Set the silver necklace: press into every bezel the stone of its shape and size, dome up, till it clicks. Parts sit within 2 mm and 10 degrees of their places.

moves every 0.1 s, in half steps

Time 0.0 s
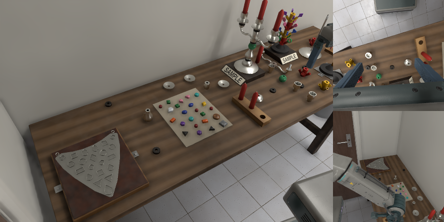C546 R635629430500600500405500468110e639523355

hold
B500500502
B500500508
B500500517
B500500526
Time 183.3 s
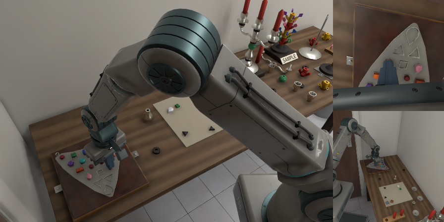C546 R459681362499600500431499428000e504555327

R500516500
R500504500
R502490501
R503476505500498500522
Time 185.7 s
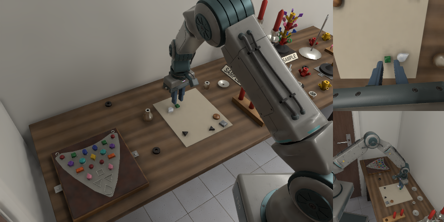C546 R515681437500600500419499441022e529563373

R500514503
hold
hold
hold
R501506498500502500500
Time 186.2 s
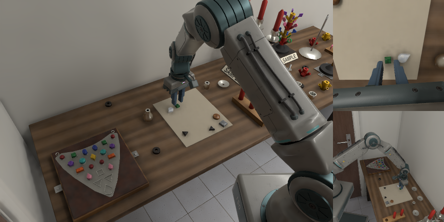C546 R515683438499600500419500441022e529564374

R501514498
R501520498
R500518500
R500514500
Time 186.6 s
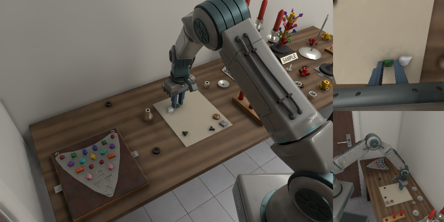C546 R515687437500600500419500442022e529566375

R500508500
R500504500
hold
R500500500500502500478
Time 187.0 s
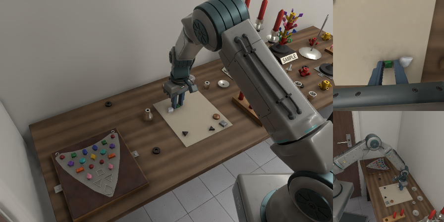C546 R515687437500600500419500442022e528567376

hold
hold
hold
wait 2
R500486500
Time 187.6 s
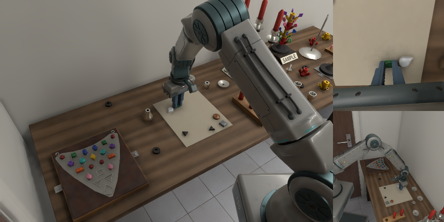C546 R515687437500600500418500443014e528567376

R500472497
R493460484
R484456466
R468456444
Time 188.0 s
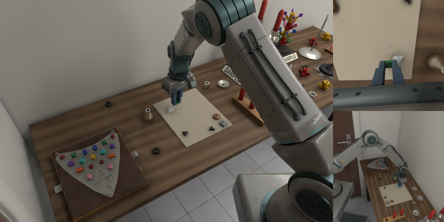C546 R513679433499600500418500443014e528561371

R456460424
R450464413498502499500
R446468410498504499500
R442474409
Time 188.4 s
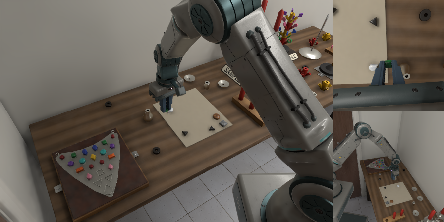C546 R501671414500600500417500444014e524551357

R438478411500504500500
R434482413
R433488415500502500500
R432494416498504499500
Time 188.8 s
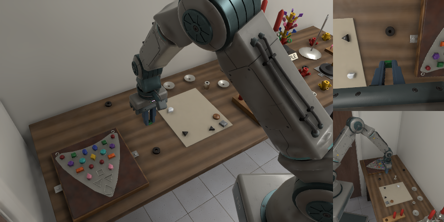C546 R487668395500600500416500446014e520546343

R429500416
R427504418500502500500
R426508420500504500500
R426512422
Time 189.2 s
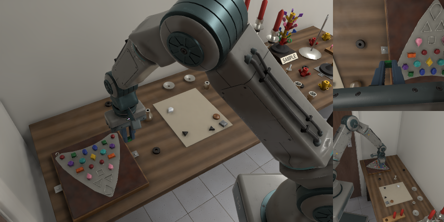C546 R471669378500600500414500449014e513547332

R426516422499504502500
R430518425
R436522430500502500500
R447524444
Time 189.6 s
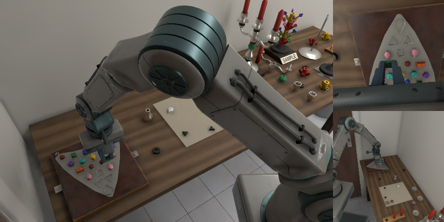C546 R456673362500600500413500450014e506552323

R459526459
R478526477
R490522490
R498514496
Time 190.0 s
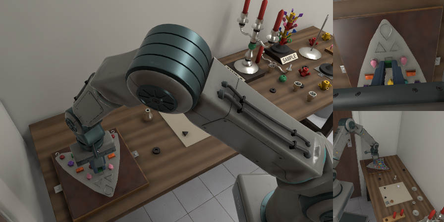C546 R452678358500600500413500450014e501557320

hold
hold
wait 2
R499504502
R499510502
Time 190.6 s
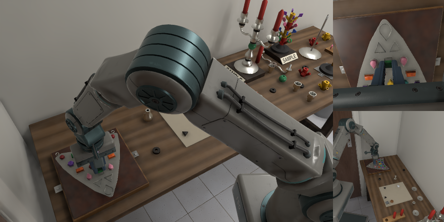C546 R452679358500600500413500450014e501557320

R500512503
R500512503500502500500
R499512502
R500512500
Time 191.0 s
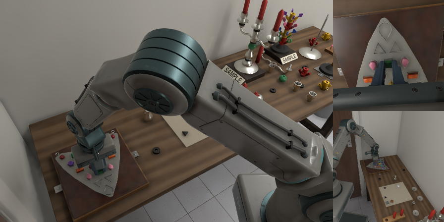C546 R451682358500600500413500451014e500559321

hold
hold
R500504500500500500510
R500504500500500500506
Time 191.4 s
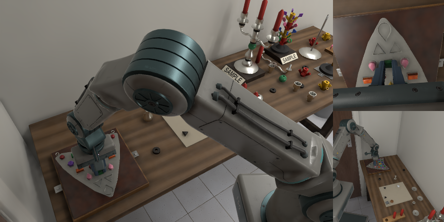C546 R452682358500600500413500451019e500559321

hold
R500500500
R500494500
R500484500
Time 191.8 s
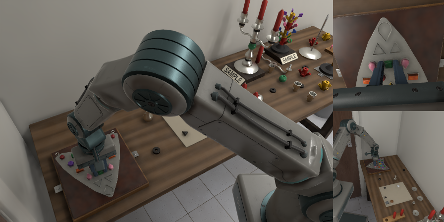C546 R452682358500600500413500451020e500559321

R500480500
R500486500
R500496500500500500480
R500502500
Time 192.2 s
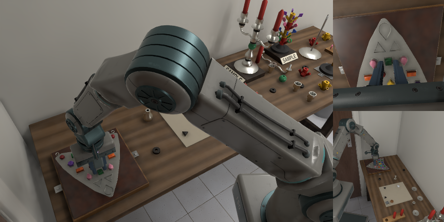C546 R451679358500600500413500451019e501557320

R502508501
R502516501
R500522500
R500526500
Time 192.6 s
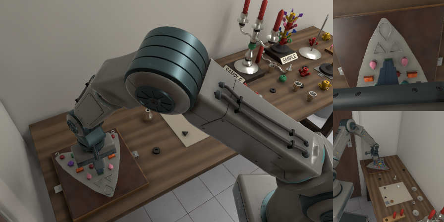C546 R452680358499600500413499451000e500558321

R500530500
hold
hold
R500516500
R500504500
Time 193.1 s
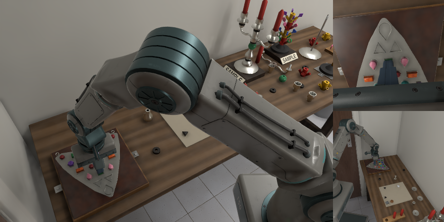C546 R452680358499600500413499451000e500558321

R500490500
R503476503500500500527
R520466514
R541464526
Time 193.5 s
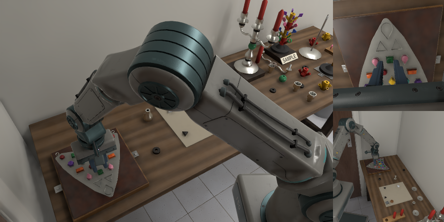C546 R453676359500600500413500451027e503555321

R564468539e534462512
R581474550e538462520
R590480557e542464531
R593484560e544466538
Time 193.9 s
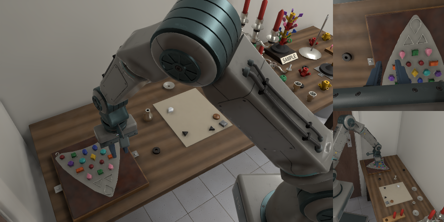C546 R470670369499600500413499451027e511547326

R593490560501502498500e541472541
R593496560e540478543
R595504561e536486547
R595512561500502500500e534492550
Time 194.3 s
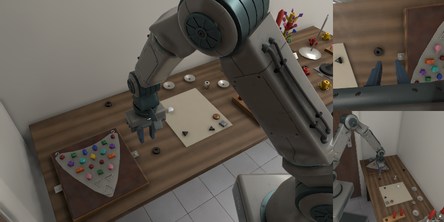C546 R490669382500600500412500452027e520542335

R593518560
R591522559
R587526555
R581530550500502500500
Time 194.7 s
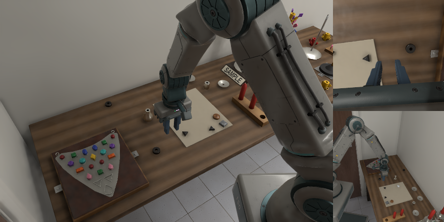C546 R510674395500600500412500452027e527542348

R567532541
R549534532
R526530519
R511526506
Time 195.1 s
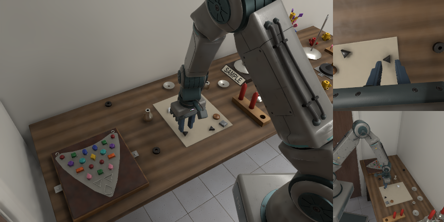C546 R521681402500600500412499453027e531546358

R503514500
hold
hold
R499506502
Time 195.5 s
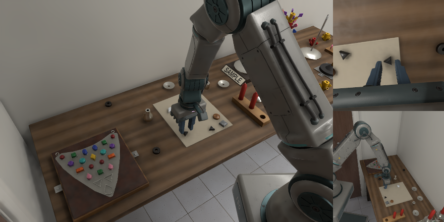C546 R521683402500600500412500453027e531547359

R500514503
R502518501
R500516500500502500500
R500512500
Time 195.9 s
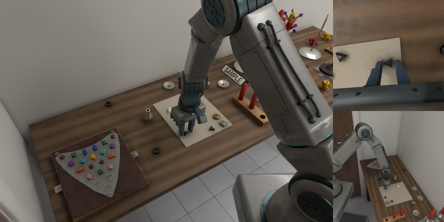C546 R522687402500600500411500454027e530550361

R502508501
R502504501
hold
hold
R500500500500500500473
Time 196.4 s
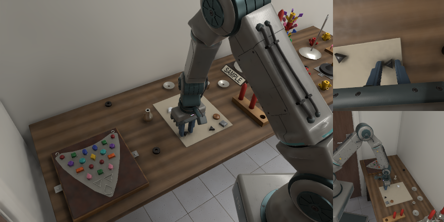C546 R522688402500600500411500454027e530550362

hold
hold
hold
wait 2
R500486500
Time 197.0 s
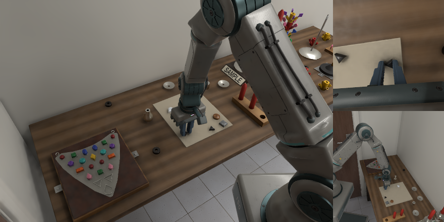C546 R522687402500600500411500454018e530550362

R497474497
R488462490500498500500
R474460479500496500500
R452460461500492500500
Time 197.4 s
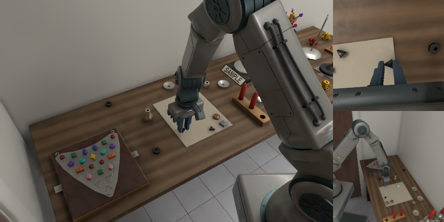C546 R518679399500600500412500452018e530546356

R435462447500486500500
R424466441500482500500
R420470440500478500500
R417476438500478500500
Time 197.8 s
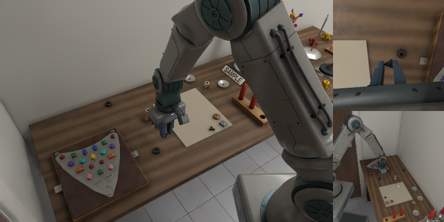C546 R501672387500600500420500440018e526541343

R418480436500478500500
R418484436500478500500
R415488436500476500500
R416496435500478500500
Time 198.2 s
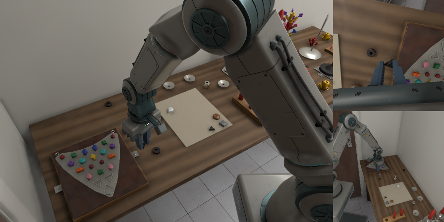C546 R482669373500600500431500427018e520541332

R416502435500478500500
R415508436499478502500
R415512436499478502500
R421516439500480500500
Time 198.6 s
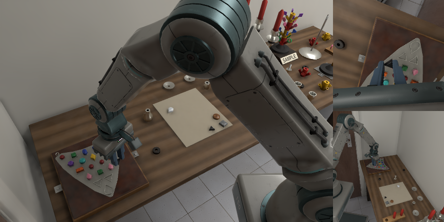C546 R464671359500600500444500417018e513545325

R429520445500484500500
R443524456500490500500
R457526468499494502500
R474524481
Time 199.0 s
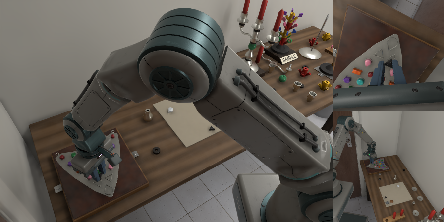C546 R453676350500600500450500413018e505552321

R491520492
R497512497
hold
hold
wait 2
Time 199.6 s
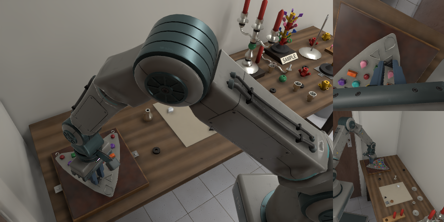C546 R452678349500600500450500413017e504554321

R500506503
R500510503
R502514501
R500512500
